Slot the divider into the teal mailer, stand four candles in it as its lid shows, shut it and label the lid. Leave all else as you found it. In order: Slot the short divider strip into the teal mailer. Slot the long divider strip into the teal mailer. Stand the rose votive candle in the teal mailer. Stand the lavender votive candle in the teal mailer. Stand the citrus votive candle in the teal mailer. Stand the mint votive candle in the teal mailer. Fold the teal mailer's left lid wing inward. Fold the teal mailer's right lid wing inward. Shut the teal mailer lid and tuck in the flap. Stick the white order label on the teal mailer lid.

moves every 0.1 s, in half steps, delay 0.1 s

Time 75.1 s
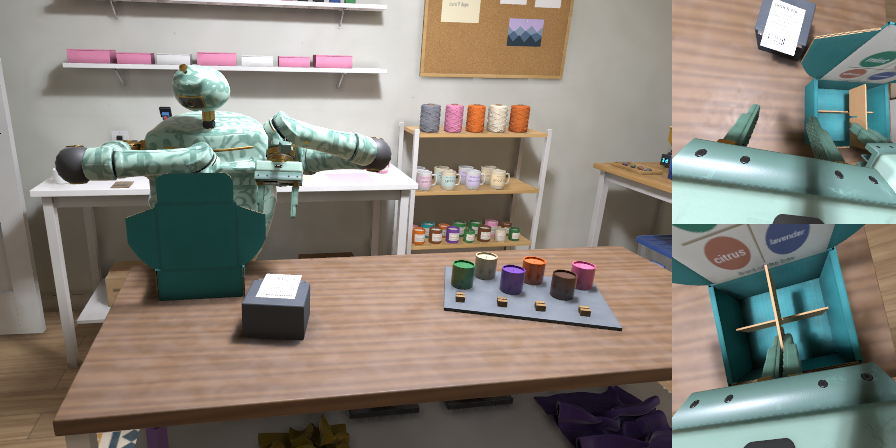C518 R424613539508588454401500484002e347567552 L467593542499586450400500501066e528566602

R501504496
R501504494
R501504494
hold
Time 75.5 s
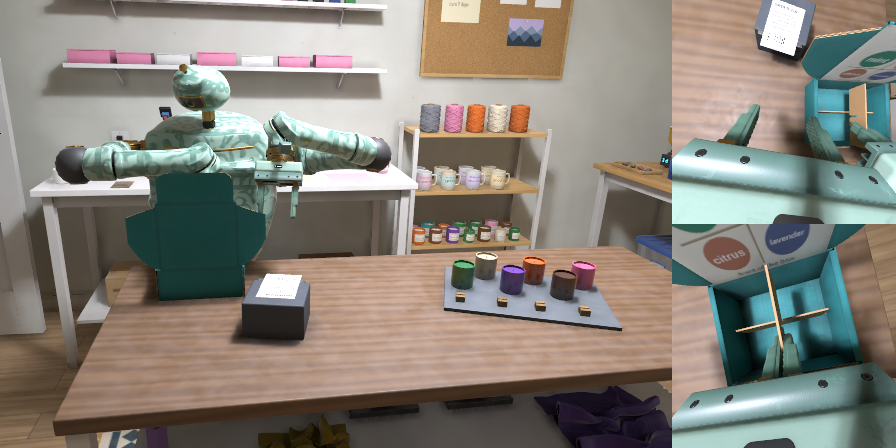C518 R424613538508588454401500484002e347568552 L467593542499586450400500501066e528566602

hold
hold
hold
R501504494500500498500
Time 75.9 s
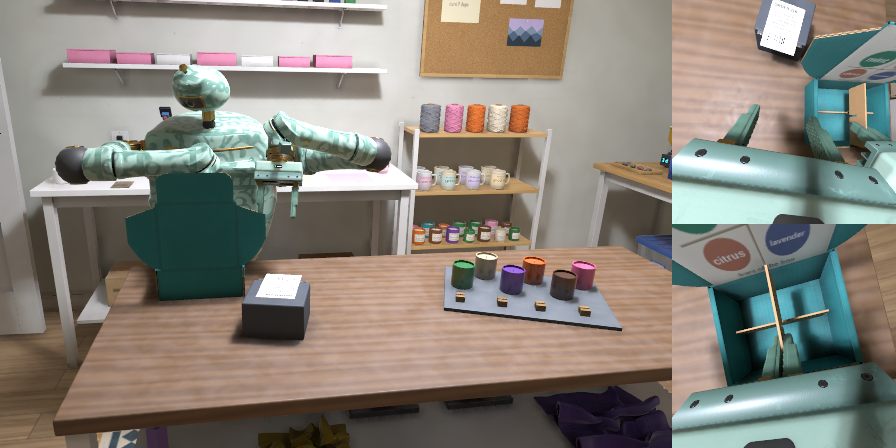C518 R424613538508588454401500484002e347568552 L467593542499586450400500501066e528566602

R502506490
R505508489498498498500
R505508489
R504510493
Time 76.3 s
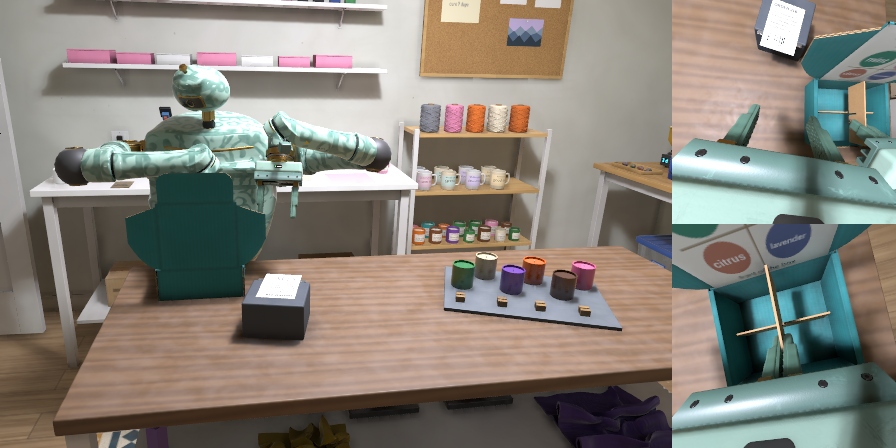C518 R424614537509588454401501483002e347569552 L467593542499586450400500501066e528566602

R503512495e502486502
R503514497e502482502
R500512498e500484502
R500514498
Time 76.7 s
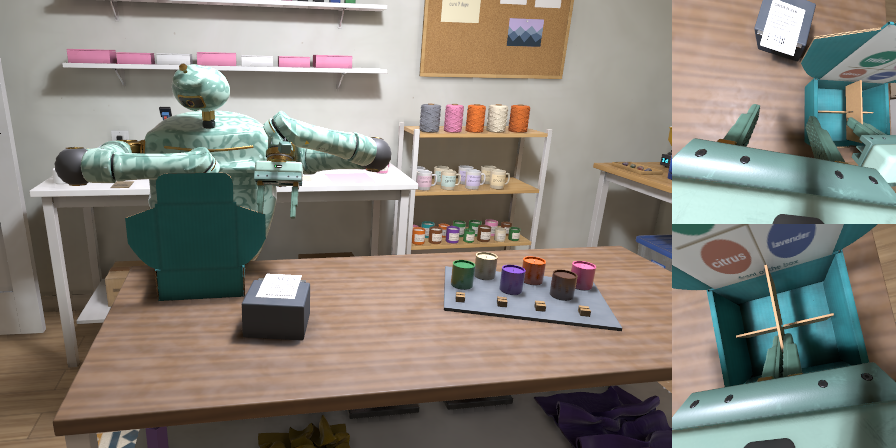C518 R425615536509588453401501483002e347568552 L467593542499586450400500501066e528566602

R500514498
R500514498
R500514498
R500516498
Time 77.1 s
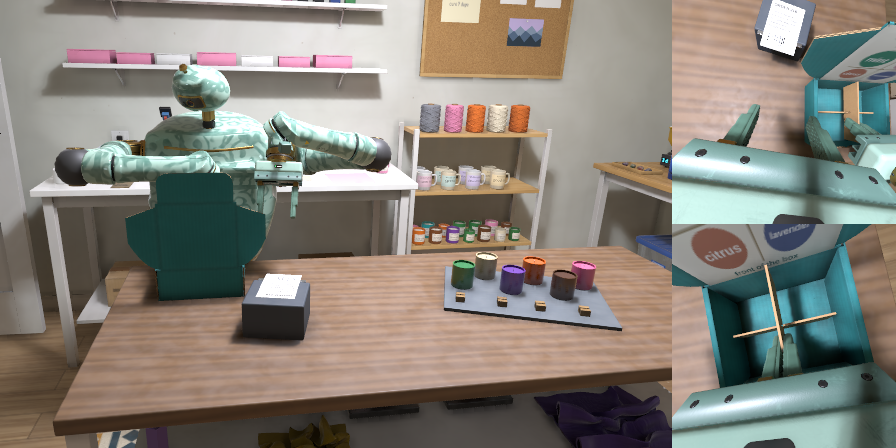C518 R424617536510588453401502483002e347569552 L467593542499586450400500501066e528566602

R500518498
R500518498
R500518498
R500516498
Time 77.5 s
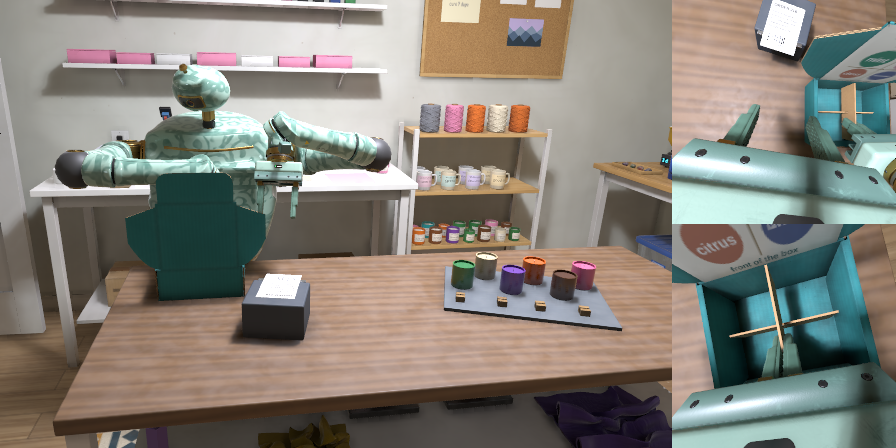C518 R425620536510588453401502483002e347570552 L467593542499586450400500501066e528566602

R500516498
R501516496
R501518496
R500520498
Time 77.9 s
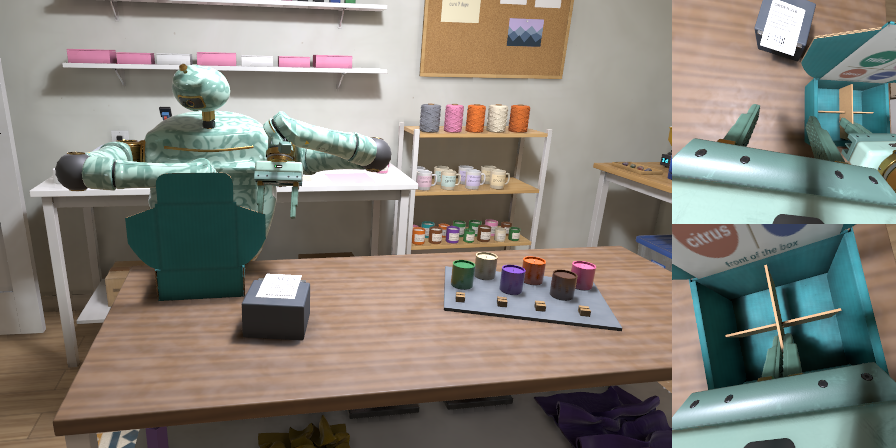C518 R425622536510587452401502483002e347571551 L467593542499586450400500501066e528566602

R500524500
R500528500
R500526498e502492500
R500518498e500480502
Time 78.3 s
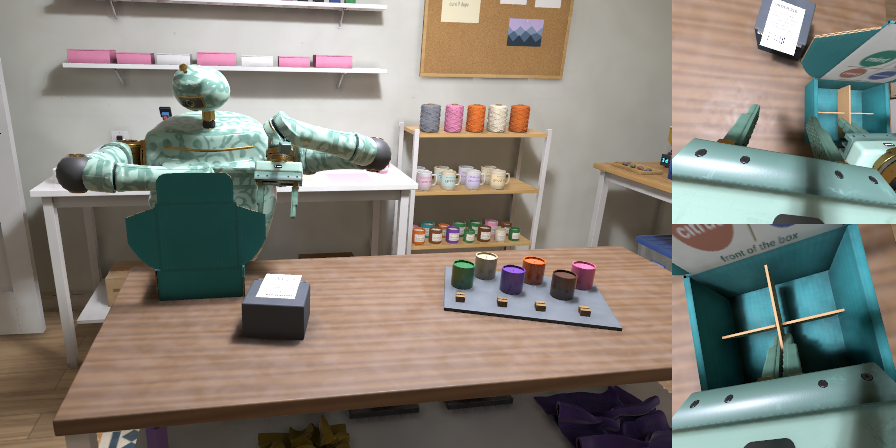C518 R425624536510587452401502483002e347573551 L467593542499586450400500501066e528566602

R500516498e500484502
R500520498
R501520496
R500516498
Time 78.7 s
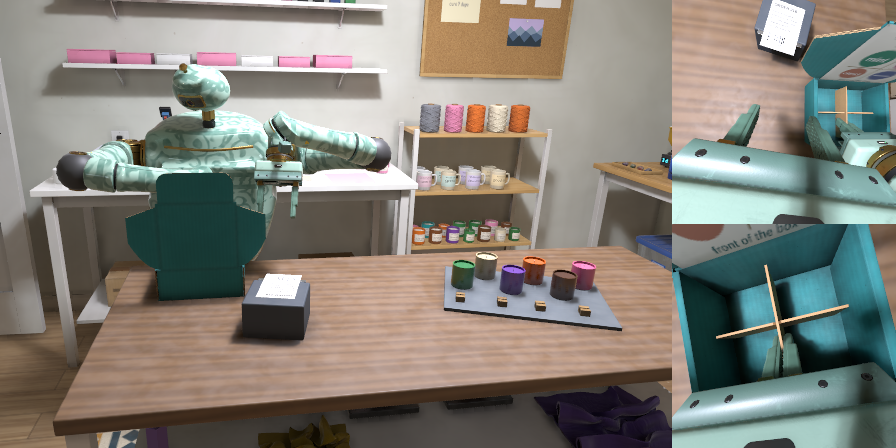C518 R425627536510588453401501483002e348571552 L467593542499586450400500501066e528566602

R498520498
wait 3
R500518498
R501514496
R501512496
hold
R498510498502500500512
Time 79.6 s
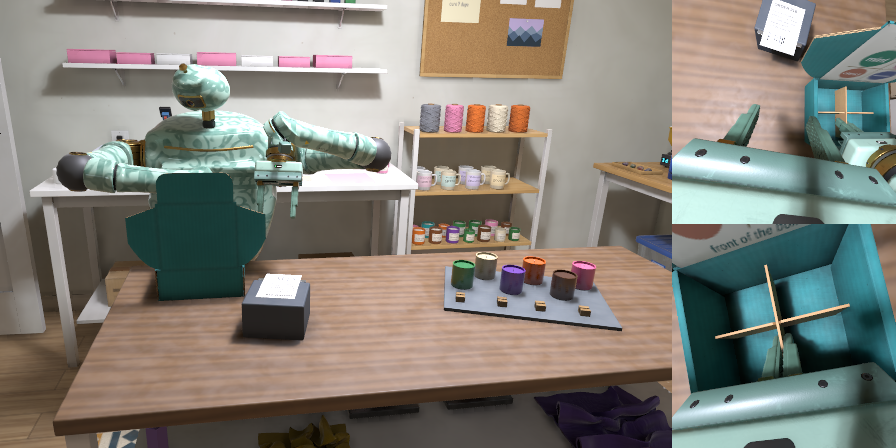C518 R425627536510588453401502483002e348572552 L467593542499586450400500501066e528566602

hold
R501508496
R501502496
R500500498
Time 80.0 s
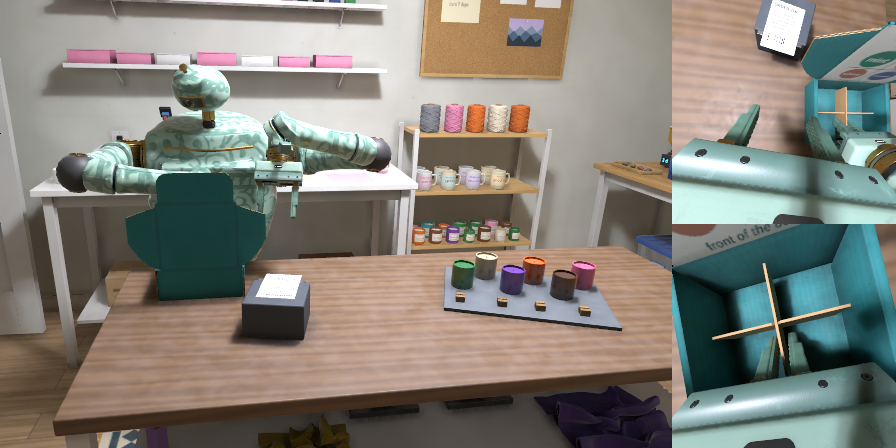C518 R424628536509588454401501483014e348572551 L467593542499586450400500501066e528566602

R500494498
R500484498
R500462502
R495440505
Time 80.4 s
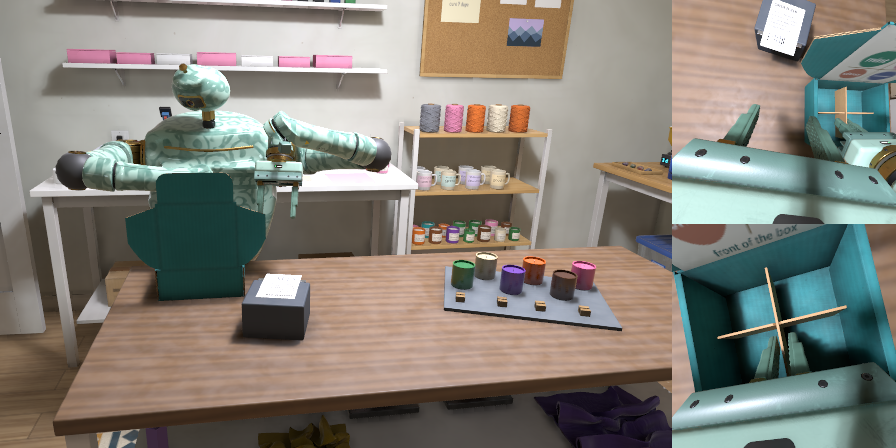C518 R424625536509588454401501483014e347571552 L467593542499586450400500501066e528566602

R479426503498498500500
R455422498498496500500
R425432487500492502500
R402444478500490502540
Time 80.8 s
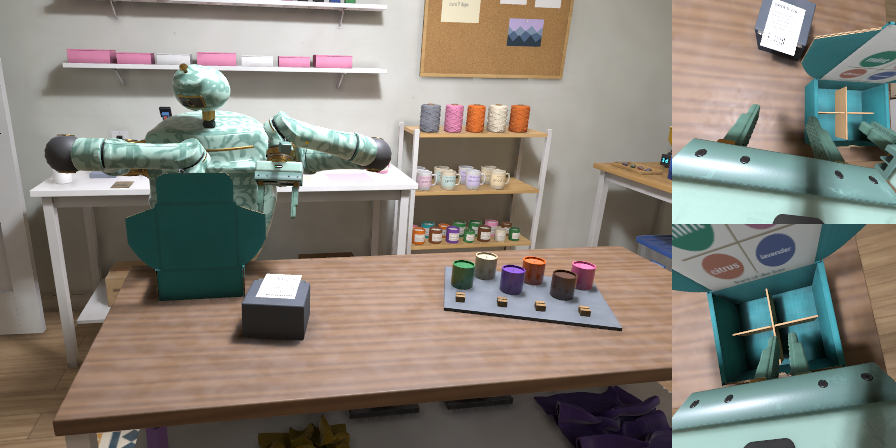C518 R417608537511587453402502481014e341561553 L467593542499586450400500502066e528566602

R389456473498490502540
R384462470498488502540
R386472470500488502516
R392480472500490502500
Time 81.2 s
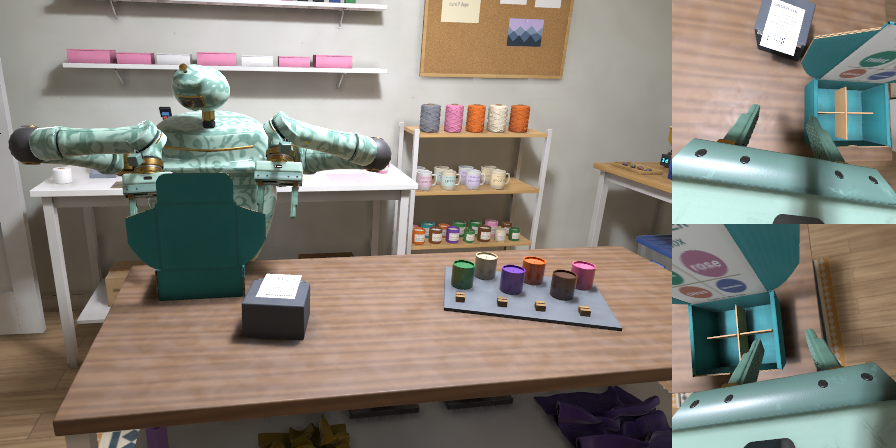C518 R394598532514587453404501472066e317558560 L467593542499586450400500502066e528566602

R417490479500494502500
R446496486500496502500
R476500490
R493502494
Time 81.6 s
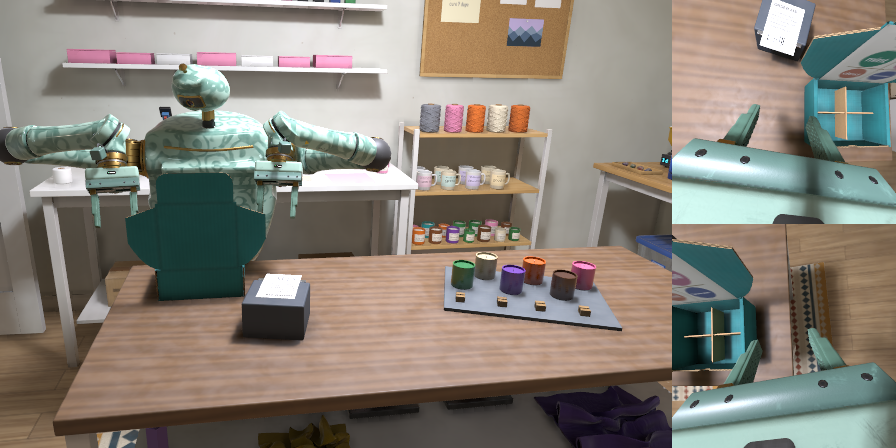C518 R378595528516587453405500468066e300560569 L467593542499586450400500502066e528566602

R499504496500500500500
hold
hold
hold
B501504501
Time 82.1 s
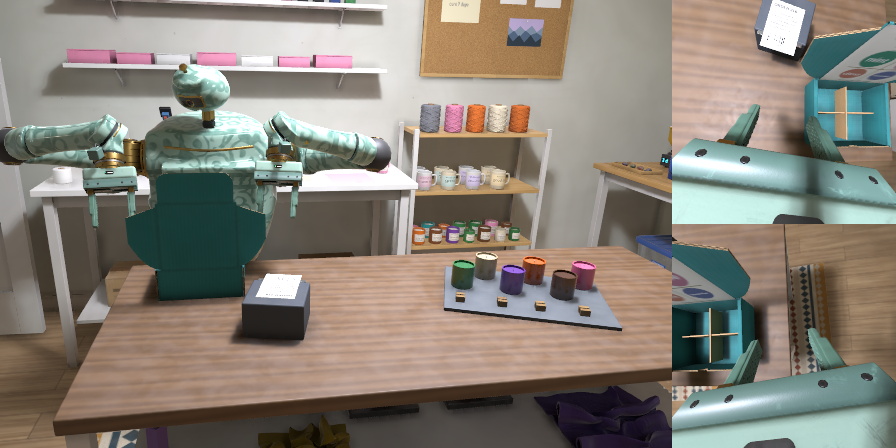C518 R377595528516587453405500468066e299560570 L467593542499586450400500501066e528566602

B501510502
B502517504
B504524506
B505531508
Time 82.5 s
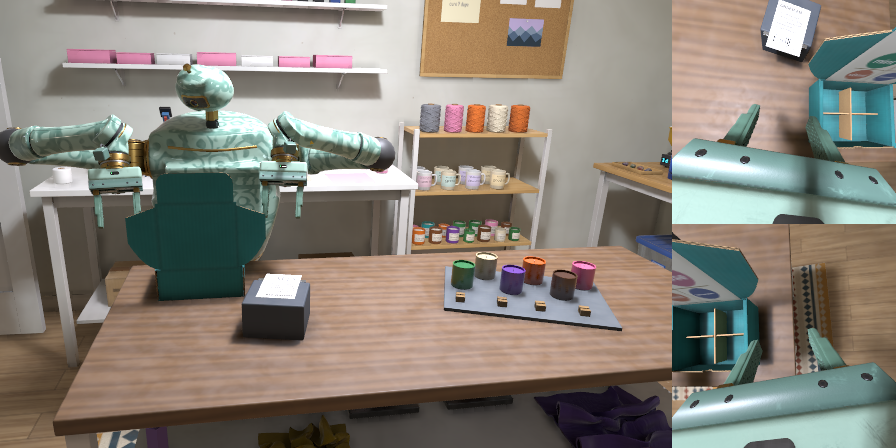C518 R382595528516587453406500467066e304560569 L472593543500586450400500501066e533566603

B505538509
R504502499 B506544511
B507549512
B507554513
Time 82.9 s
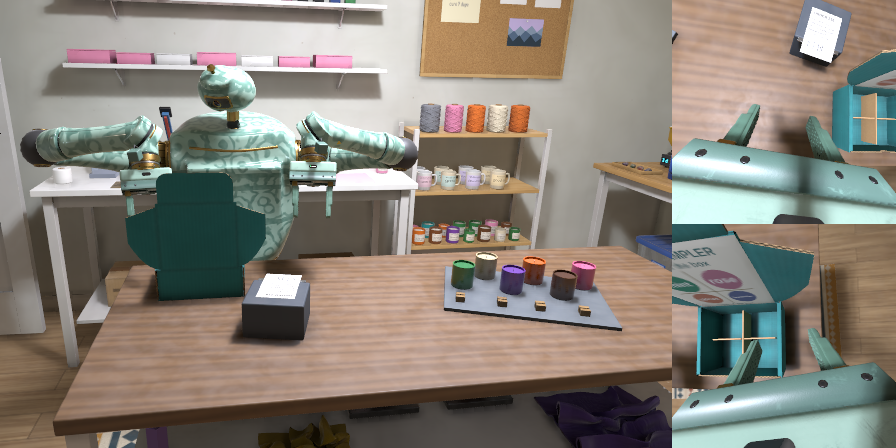C518 R402595528517587454407500464066e323560567 L491593545501586450400500498066e550566607

B508559514
B508563516
B509566516
B509568517
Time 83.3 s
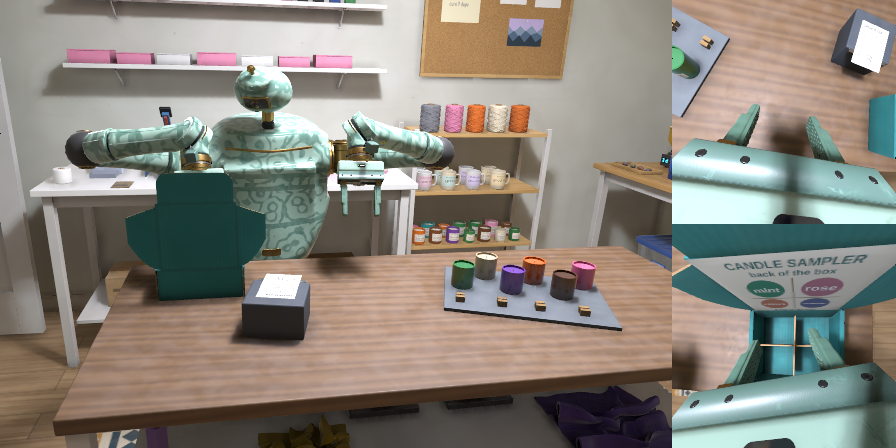C518 R433595529519587454408500460066e353560564 L522593550503586450400500494066e578566614

B509570517
B509571517
B510572517
B509571517
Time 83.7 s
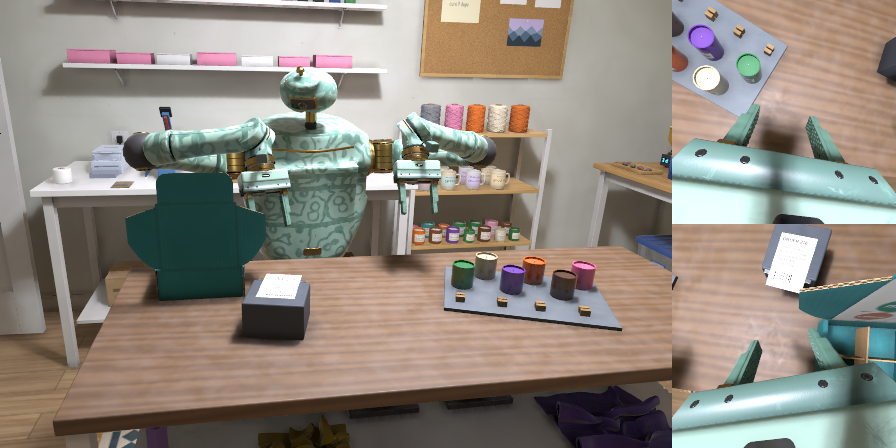C518 R471595532522587455410500456066e389560563 L558593557506586450401500489066e611566625

B509571517
B509568517
B509565517
B508561515
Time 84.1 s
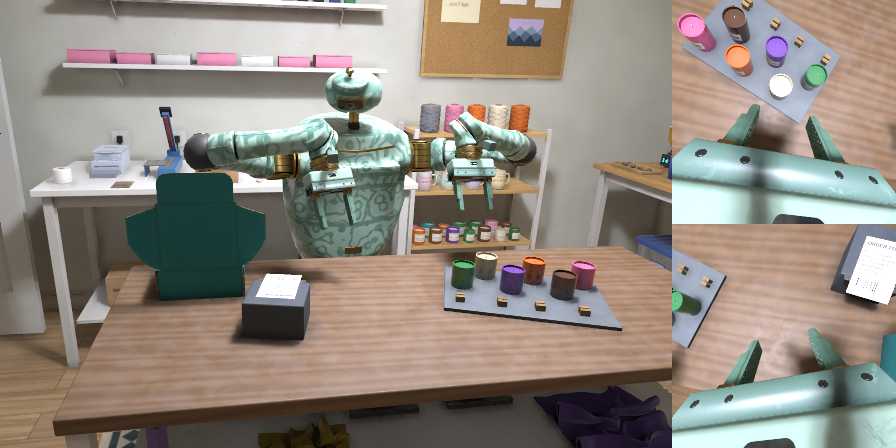C518 R509595537524587457413500451066e425560564 L595593567508586450401500484066e644566637

B508558514
B507554513
B507549512
B506543510
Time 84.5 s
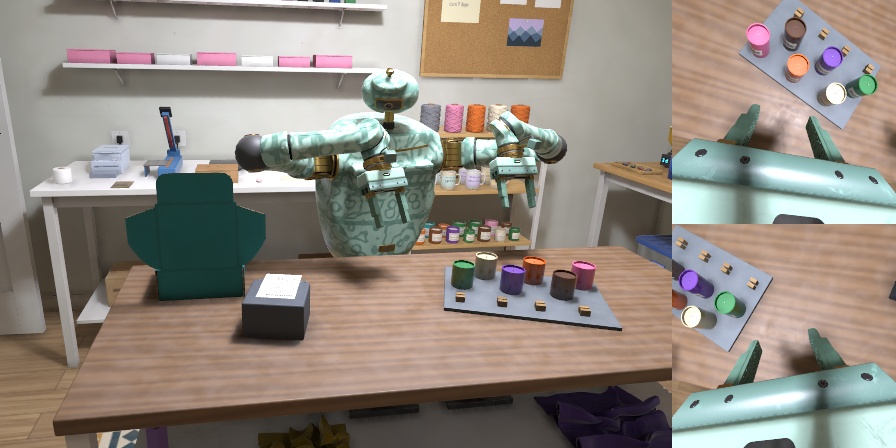C518 R540595542526587458415500447066e455560566 L625593576510586451402500479066e671566648

B505536509
B504530508
B503523506
B502516504
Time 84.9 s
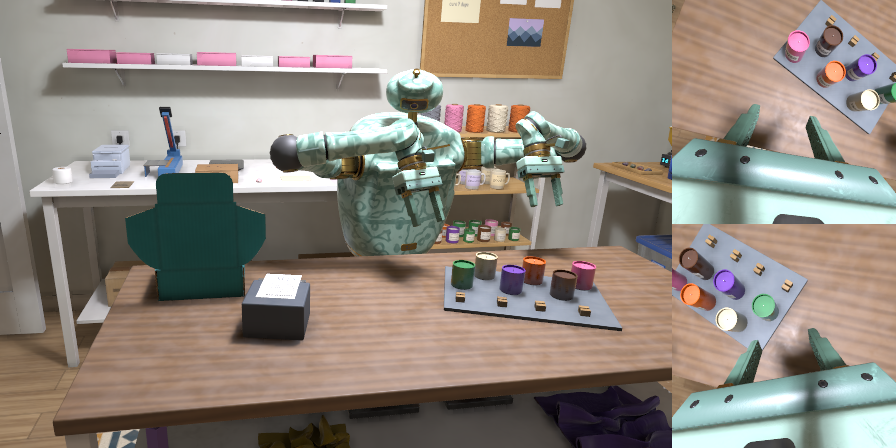C518 R560595546527587458416499445066e474560567 L644593583511586451403500477066e688566656

B502509502
hold
hold
hold
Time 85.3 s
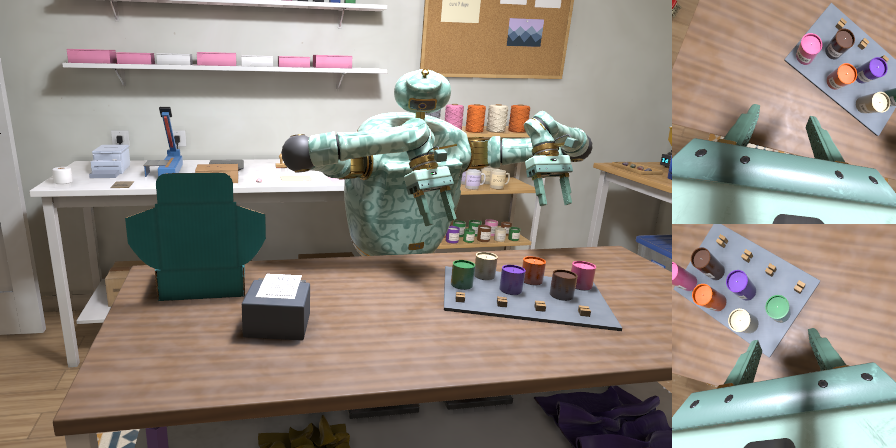C518 R566595548527587459417500444066e480560568 L649593584512586451403500476066e693566658

hold
hold
hold
hold
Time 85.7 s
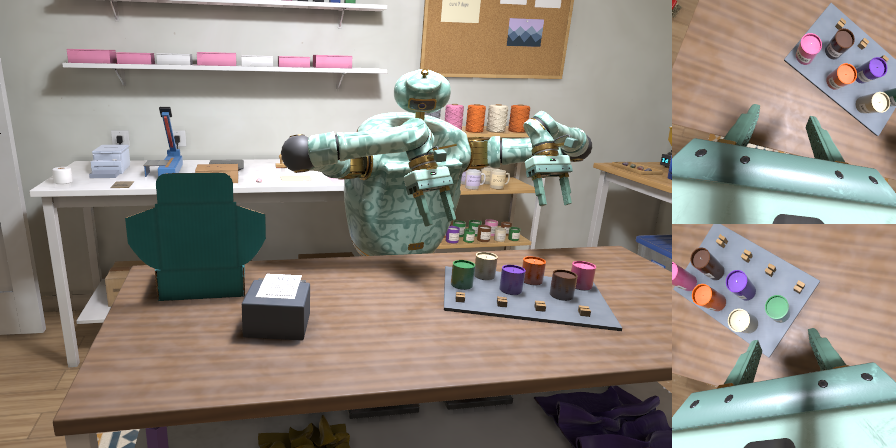C518 R566595548527587459417500444066e480560568 L649593584512586451403500476066e692566658

R517504489500498500500 L503506478500502500500
R537508480500494500500 L502508453500504500500
R566514463500490500500 L504516419498506500500
R589518452498488498500 L506522393498508500500
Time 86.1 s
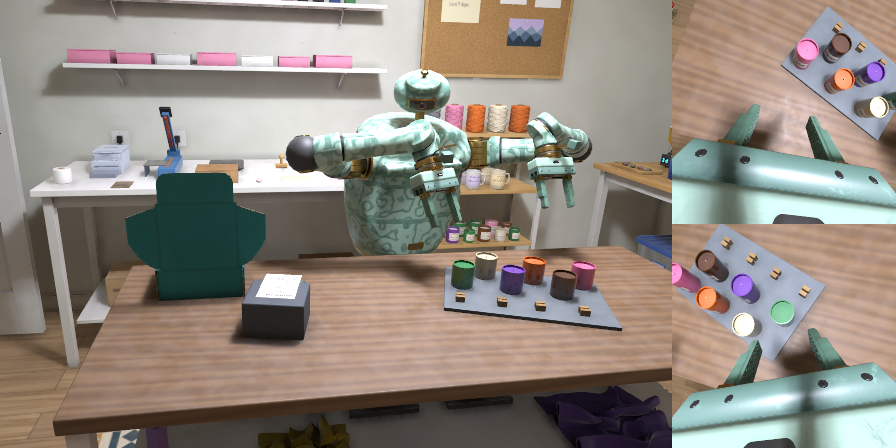C518 R571596545528587459419499442066e483560567 L649594578511586451403500478066e691566655

R604522447498486498500 L505530376498510500500
R606528446498484498500 L506536374496510499500
R604534446498484498500 L505542376496510499500
R595534450498486498500 L505544386496508499500
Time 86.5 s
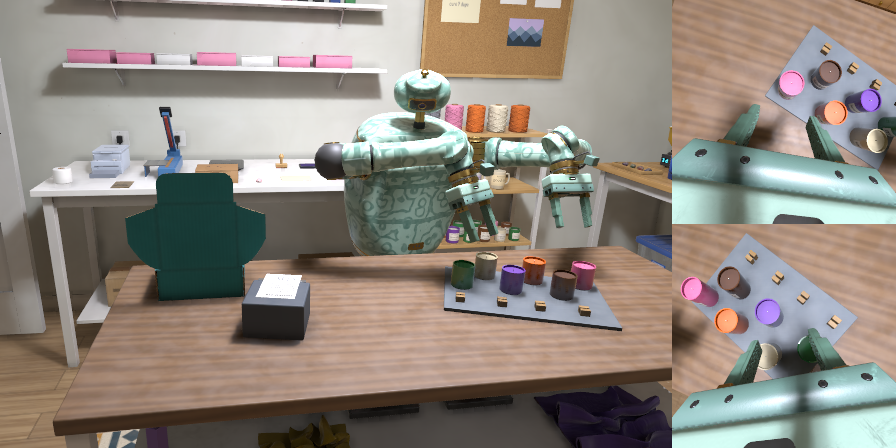C518 R592601534533586462425500433066e501563562 L650600552508586449401500485066e683570641

R572528463498490498500 L503536413496506499500
R546520476497494497500 L502526443496504499500
R525510487 L501514469
hold
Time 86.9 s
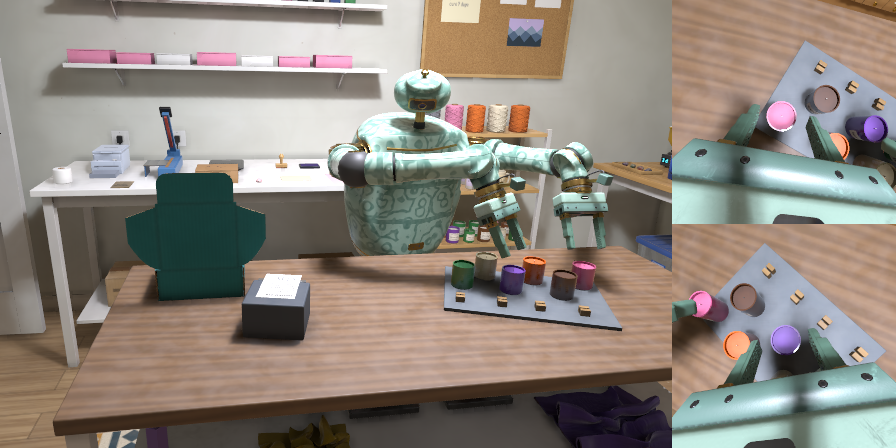C518 R605606528536586464430500429066e515568561 L650607537506585448401500489066e674575630

hold
hold
R503512495 L503512495
R506524493 L504522493
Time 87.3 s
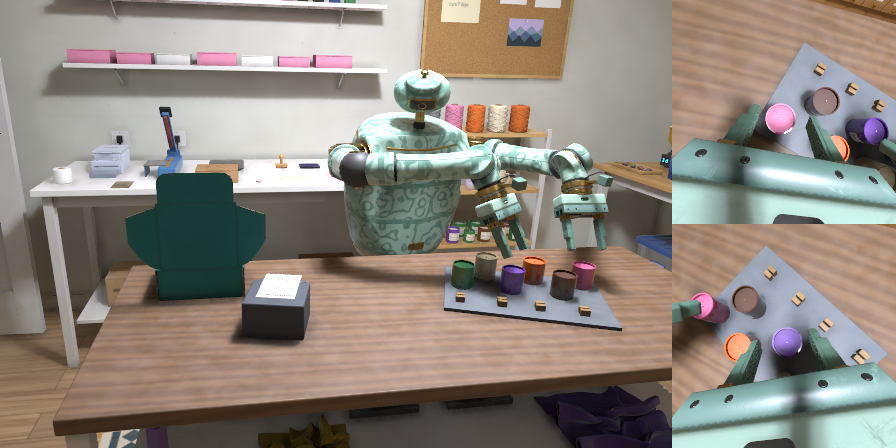C518 R606606527537585463430500429066e516568561 L650607536506585447401500489066e673575629

R508540494 L502538490
R508550494502498500497 L500548490500502500497
R505550495 L502550492
R503544495 L502544492500500500497
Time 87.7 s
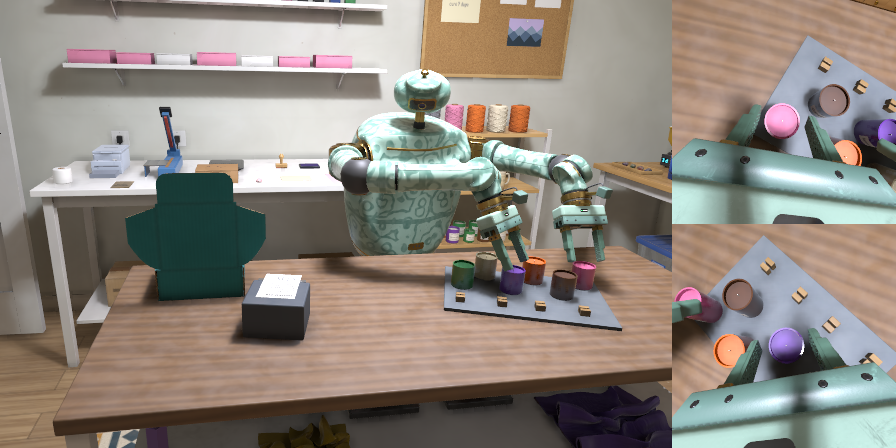C518 R607614527537586464430500428063e517572560 L651615535506585447401500489063e673579629

R501532496500500500497 L501532494
R501520496 L501522496500500500497
R502512498500500500497
L501506496502500500497
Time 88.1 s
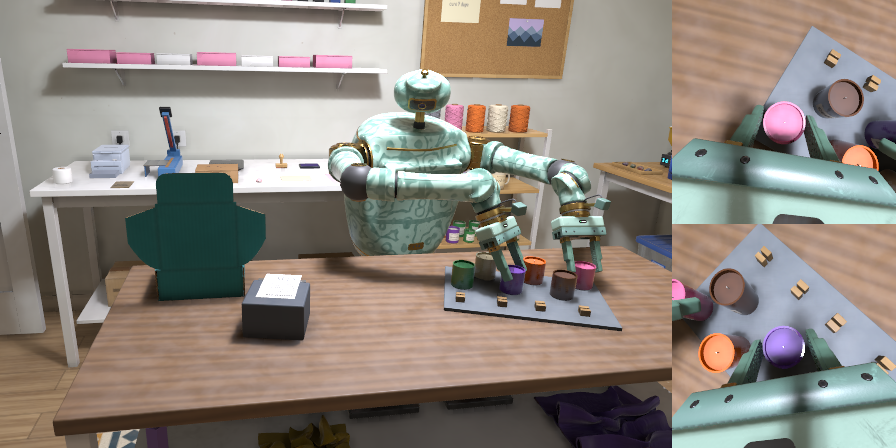C518 R607620526537586464430500428057e517576560 L651621535506585447401500489056e673583629

R503504497500500500497 L501504496
L501502496500500500497
R501502496500500500497
L503502497500500500497
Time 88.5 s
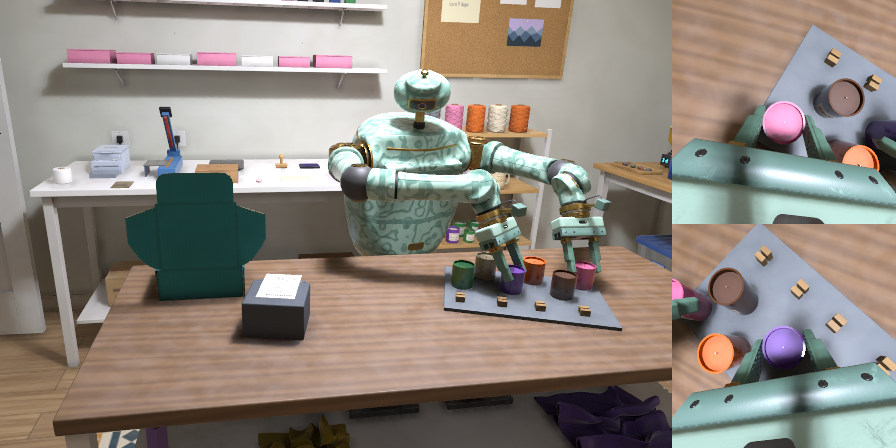C518 R607620526537586464430500428051e517576560 L651621535506585447401500489051e673583629

R500500498500500500497 L501500496
R502496498 L500492498
R503484497 L500480498
R502464498 L500454498
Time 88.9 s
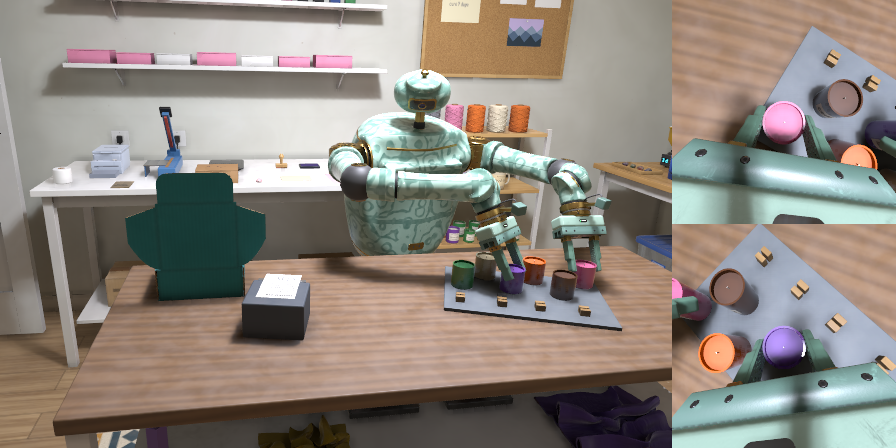C518 R607619526537586464430500428051e517576560 L651620535506585448401500489051e673582629

R500444502 L502432502
R497434516500504498500 L503426525500498500500
R491436533500510500500 L503432550500496500500
R484452560500518500500 L506448583500494500500
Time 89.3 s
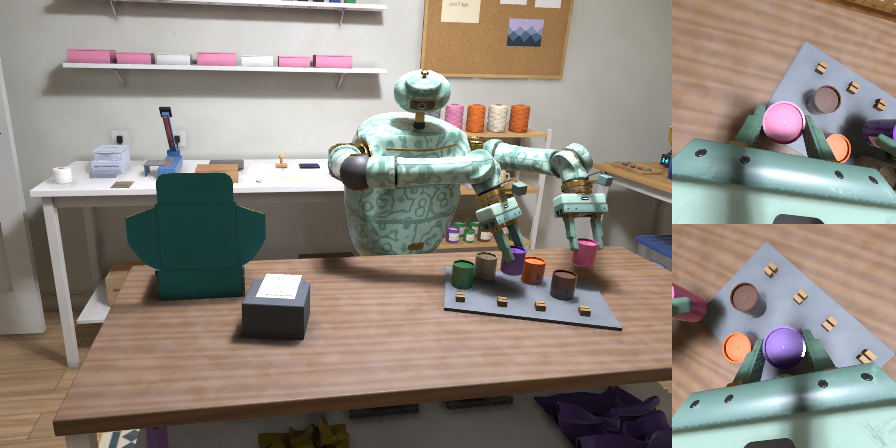C518 R606607529537585463429501430051e516569560 L651605539507585447401500488051e674575630

R477468583500524500500 L509468608500492500500
R473482601502528500500 L511482625502492502500
R470490608502528502500 L510486629502492502500
R471496604502528502500 L508492627502490500500
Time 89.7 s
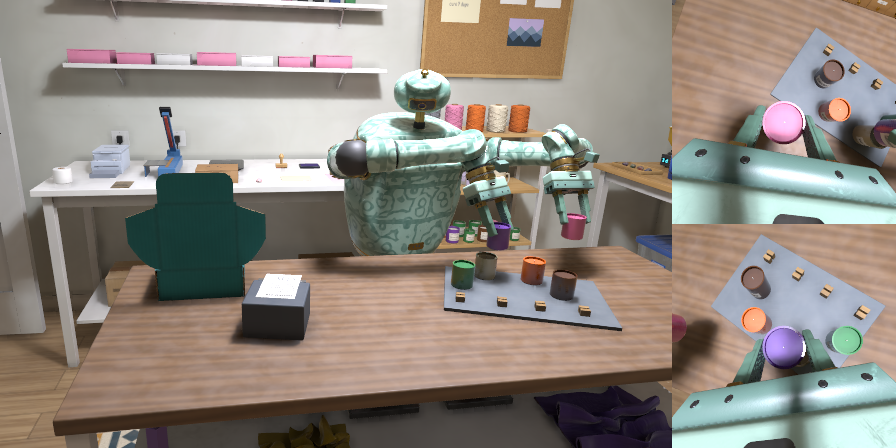C518 R601600548530585457417501444051e513561562 L652597563509585447402500483051e686570645

R473498594502526500500 L508496619502490500500
R480500571502520500500 L507500590502494500500
R488502546502514500500 L505502559502496500500
R494504519 L502504527
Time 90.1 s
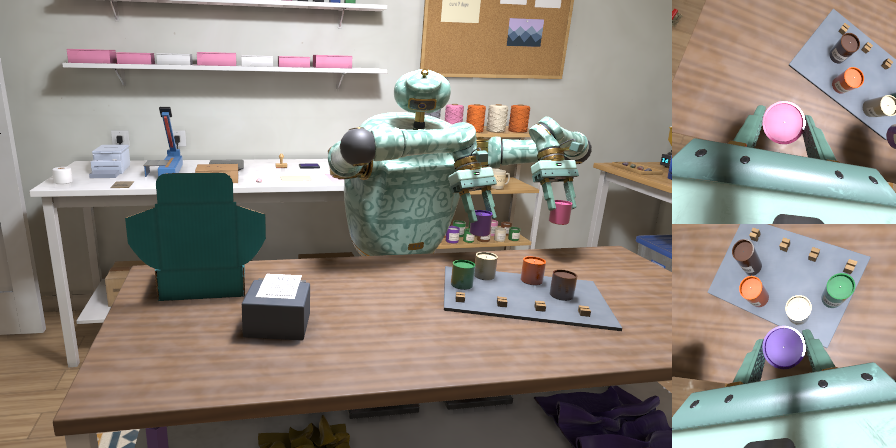C518 R596598566522585452409500458051e516555563 L654596585512584448403500477051e694569662

L501504506
R500502498
L500502498
hold
hold
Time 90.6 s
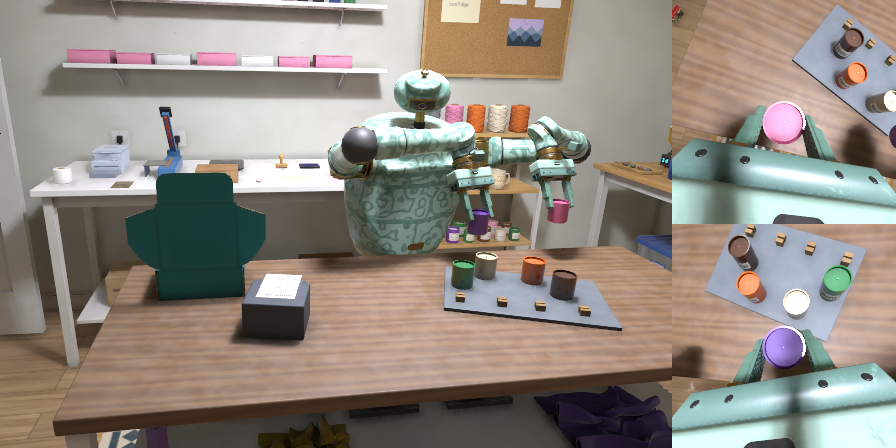C518 R595599568521585453408501460051e517554564 L654596588513585448403500476051e695569665

B500499500
B499495499
B498489497
R498502498500500500500 B498482496
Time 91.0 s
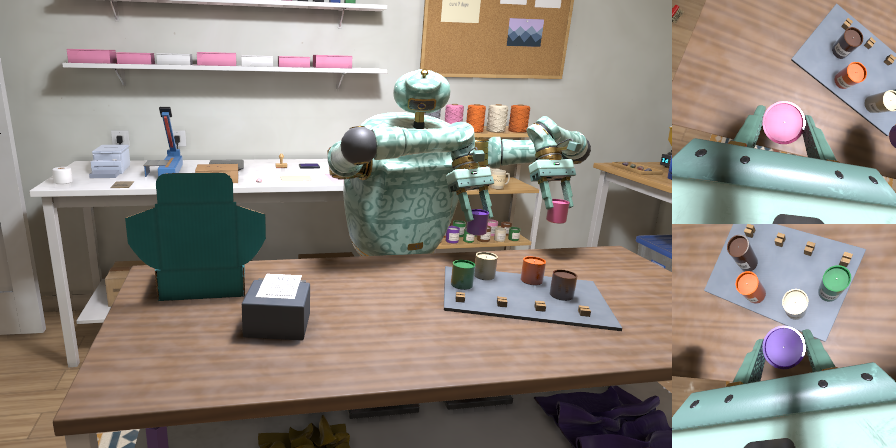C518 R594599567521586453408500460051e516554564 L653596587512585448403500477051e694569665

B497477495
B496472494
B495466493
B494461492
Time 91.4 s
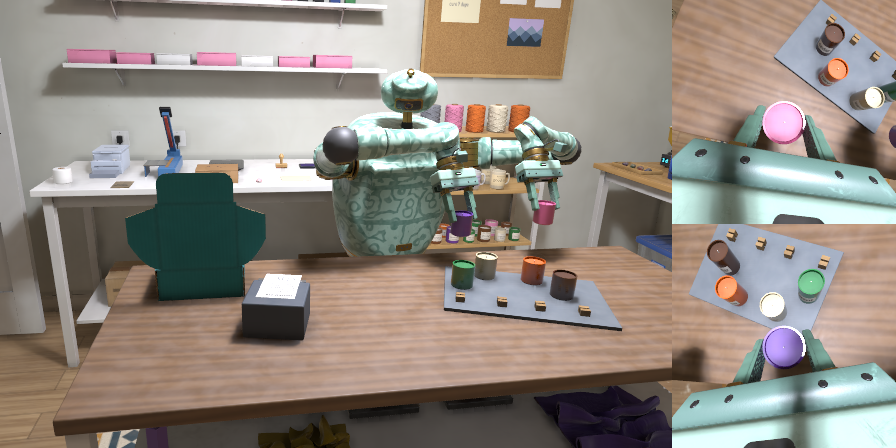C518 R581599564520585452408500462051e505554562 L641596583511585448402500478051e685569660

B493457490
B492452489
B492449489
B492445489
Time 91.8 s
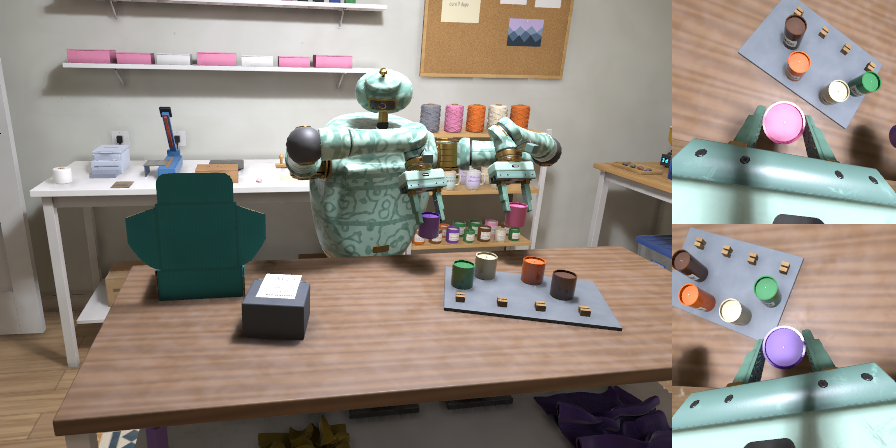C518 R558599558519585452407500464051e483554558 L618596575510585448402500481051e666569652

B491442488
B490439487
B490438486
B490436486
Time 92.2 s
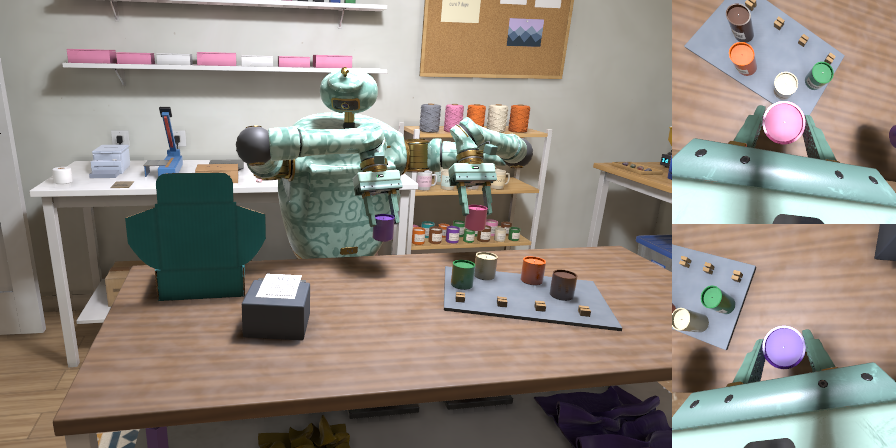C518 R528599551517585451405500468051e454554555 L589596566508585448401500485051e640569641

B490435486
B490435486
B490435486
B490435486
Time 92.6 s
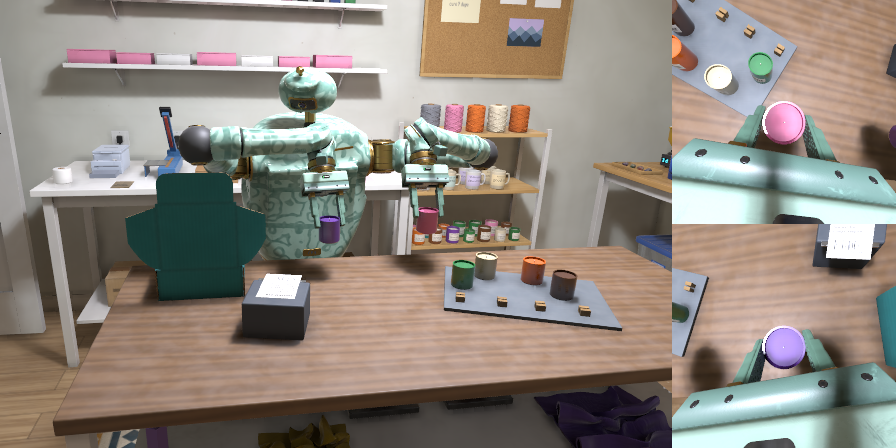C518 R495599545515585450404500472051e421554552 L556596558506585447401500489051e611569630

B490437486
B490439486
B491440487
B491443488
